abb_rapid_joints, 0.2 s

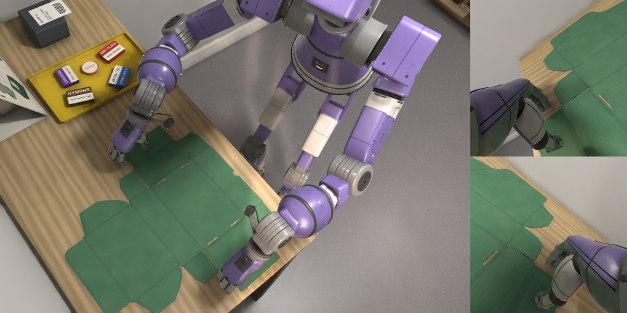R joints 52 44 -23 100 32 -81 38, 536 -313 32, -13 4 -99, 96 -26 -14, 57, tips 15 11 124, 21 82 125, 4 83 125, -12 84 122. L joints 74 11 -27 65 24 -76 5, 653 120 31, -14 4 -99, -96 25 14, 57, tips 15 -11 124, 21 -83 125, 4 -83 125, -12 -84 122. Torso joints 407. Base. Camera 998 166 1201, -47 -17 -87, -54 83 13
T_ROB_R: MoveAbsJ [52.1,44.1,-22.5,99.8,32.1,-81.0,37.9], vmax, fine, tool0;
T_ROB_R: g_MoveTo 57.1;
T_ROB_R: Set_thumb [15.1,10.7,124.3];
T_ROB_R: Set_index [21.0,82.4,125.2];
T_ROB_R: Set_middle [4.1,83.3,125.3];
T_ROB_R: Set_ring [-12.4,83.7,121.7];
T_ROB_L: MoveAbsJ [74.1,10.5,-26.7,65.5,24.4,-75.8,4.9], vmax, fine, tool0;
T_ROB_L: g_MoveTo 57.1;
T_ROB_L: Set_thumb [15.2,-10.6,124.3];
T_ROB_L: Set_index [21.0,-82.6,125.2];
T_ROB_L: Set_middle [4.2,-82.7,125.1];
T_ROB_L: Set_ring [-12.4,-83.6,121.6];
Set_torso [406.6];
Set_base [0.0,0.0,0.0];

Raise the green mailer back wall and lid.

T_ROB_R: MoveAbsJ [50.6,44.0,-22.6,99.6,31.4,-79.5,38.2], vmax, fine, tool0;
T_ROB_R: g_MoveTo 57.2;
T_ROB_R: Set_thumb [15.2,10.0,124.4];
T_ROB_R: Set_index [21.0,82.6,125.2];
T_ROB_R: Set_middle [4.1,83.2,125.4];
T_ROB_R: Set_ring [-12.4,83.9,121.7];
T_ROB_L: MoveAbsJ [72.8,10.6,-26.8,65.6,24.1,-74.6,5.0], vmax, fine, tool0;
T_ROB_L: g_MoveTo 57.2;
T_ROB_L: Set_thumb [15.4,-10.2,124.3];
T_ROB_L: Set_index [21.0,-82.8,125.2];
T_ROB_L: Set_middle [4.1,-82.5,125.1];
T_ROB_L: Set_ring [-12.5,-83.8,121.6];
Set_base [-0.1,-0.1,0.0];
